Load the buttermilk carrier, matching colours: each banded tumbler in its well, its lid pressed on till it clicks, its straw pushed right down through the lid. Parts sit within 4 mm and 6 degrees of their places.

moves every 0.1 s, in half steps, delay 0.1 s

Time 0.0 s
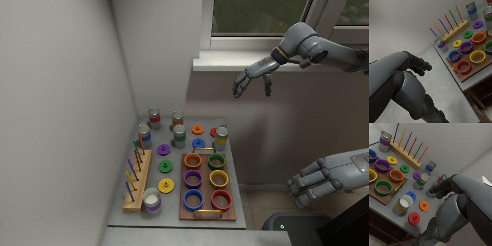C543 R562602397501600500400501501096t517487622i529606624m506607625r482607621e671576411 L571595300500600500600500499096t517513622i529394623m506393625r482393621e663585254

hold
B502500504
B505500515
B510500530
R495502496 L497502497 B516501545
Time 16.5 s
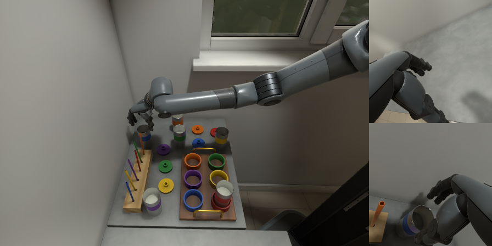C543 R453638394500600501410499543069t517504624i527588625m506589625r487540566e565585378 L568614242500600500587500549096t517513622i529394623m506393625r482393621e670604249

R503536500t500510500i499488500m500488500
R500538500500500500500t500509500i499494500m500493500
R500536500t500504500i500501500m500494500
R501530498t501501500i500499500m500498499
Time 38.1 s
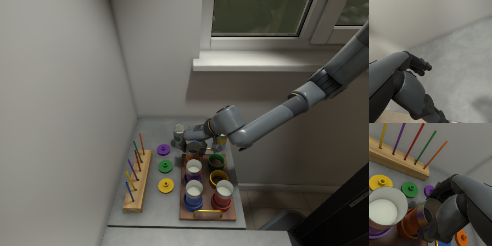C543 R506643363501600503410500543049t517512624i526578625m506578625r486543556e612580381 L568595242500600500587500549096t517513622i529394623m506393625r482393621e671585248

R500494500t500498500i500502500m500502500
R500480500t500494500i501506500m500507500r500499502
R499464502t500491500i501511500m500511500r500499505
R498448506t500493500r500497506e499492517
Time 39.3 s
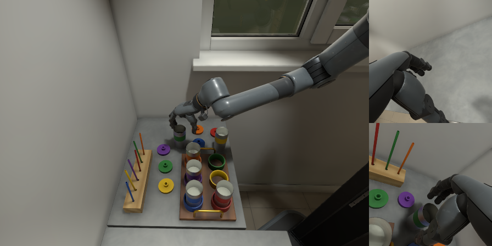C543 R496634386501600501410500544071t516503624i528590625m506591625r487540566e607576390 L568595242500600500587500549096t517513622i529394623m506393625r482393621e671585248

R481518536499500502500e483492512
R490508515
hold
R500498500
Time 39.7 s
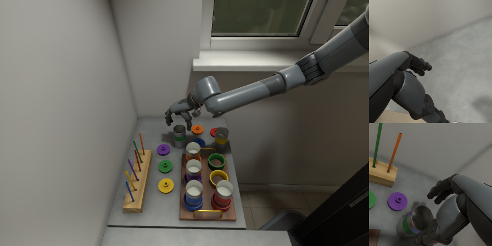C543 R493637393500600500410500543071t516503624i528590625m506591625r487540566e603574392 L568595242501600500587500549096t517513622i529394623m506393625r482393621e670586248

hold
R500502500t500502500i500497500m500497500
R501514498t500507500i499492500m500492500
R501526498t500511500i499488500m500488500
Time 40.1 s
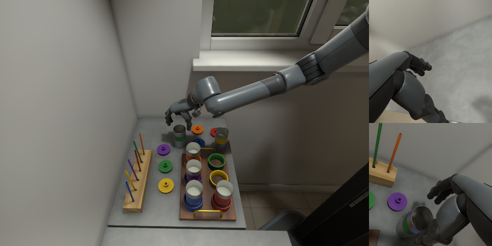C543 R492638393500600500410500543069t516504624i527589625m506589625r487540566e603574392 L568595242500600500587500549096t517513622i529394623m506393625r482393621e670586248

R503536500t500511500i499488500m500488500
R500540500t500510500i499494500
R500536500t500504500i500499500m500499499
R501530498t501502500i500498500m500498499
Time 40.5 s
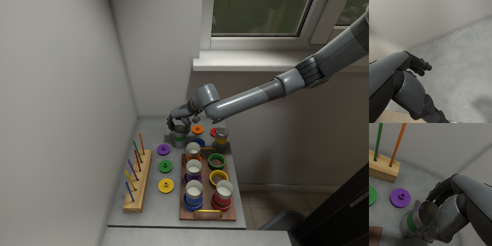C543 R493645393500600501410500543048t516513624i526578625m506578625r487540566e602576390 L568595242500600500587500549096t517513622i529394623m506393625r482393621e670586248

R501518498t501506499i500496499m500495498r500500497
Rt501509499i500494499m500493499
Rr500500497
Rt501512499i499493500m500492499r500500497
